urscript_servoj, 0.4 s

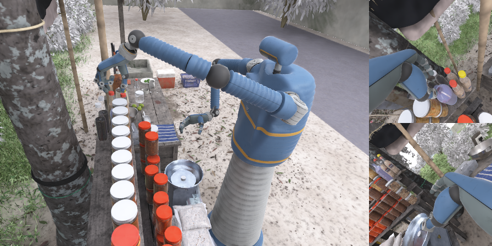R joints 65 63 35 107 -87 64 51, 460 -287 500, 33 91 -26, 94 -34 0, 125, tips 26 -1 198, 37 150 200, 7 150 200, -22 151 194. L joints 115 7 75 36 101 68 -159, 950 103 1042, 0 0 -100, -99 14 0, 57, tips 27 -33 197, 42 -116 199, 11 -117 199, -19 -65 107. Torso joints 674. Camera 682 1306 1624, -9 -83 -55, -100 6 7
servoj([1.1411, 1.1031, 0.6171, 1.8739, -1.5154, 1.1138, 0.8956]) # right
rq_move(48) # right
set_thumb([0.026, -0.001, 0.198]) # right
set_index([0.037, 0.150, 0.200]) # right
set_middle([0.007, 0.150, 0.200]) # right
set_ring([-0.022, 0.151, 0.194]) # right
servoj([2.0053, 0.1261, 1.3021, 0.6217, 1.7691, 1.1849, -2.7820]) # left
rq_move(160) # left
set_thumb([0.027, -0.033, 0.197]) # left
set_index([0.042, -0.116, 0.199]) # left
set_middle([0.011, -0.117, 0.199]) # left
set_ring([-0.019, -0.065, 0.107]) # left
set_torso([0.674])

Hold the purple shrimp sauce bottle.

rq_move(49) # right
set_thumb([0.027, 0.000, 0.198]) # right
set_index([0.037, 0.150, 0.199]) # right
servoj([2.0024, 0.1642, 1.2896, 0.7036, 1.7533, 1.1578, -2.7362]) # left
rq_move(170) # left
set_thumb([0.027, -0.037, 0.198]) # left
set_index([0.042, -0.113, 0.200]) # left
set_middle([0.011, -0.113, 0.200]) # left
